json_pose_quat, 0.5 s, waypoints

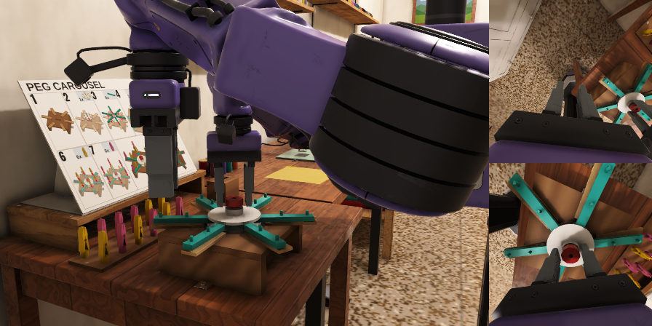R 379 115 122, 0 0 -100, 88 47 0, 41. L 353 376 217, 0 0 -100, 41 -91 0, 28. Base. Camera 69 793 346, 38 -90 -21, -92 -39 -1
{"right": {"position": [0.379, 0.115, 0.122], "rotation": [0.000, 0.515, 0.857, 0.000], "gripper": 0.041}, "left": {"position": [0.353, 0.376, 0.217], "rotation": [0.000, -0.978, -0.210, -0.001], "gripper": 0.028}, "base": [0.000, 0.000, 0.000]}

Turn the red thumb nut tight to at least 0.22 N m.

{"right": {"rotation": [0.000, 0.530, 0.848, -0.001], "gripper": 0.001}, "left": {"position": [0.353, 0.376, 0.218]}}
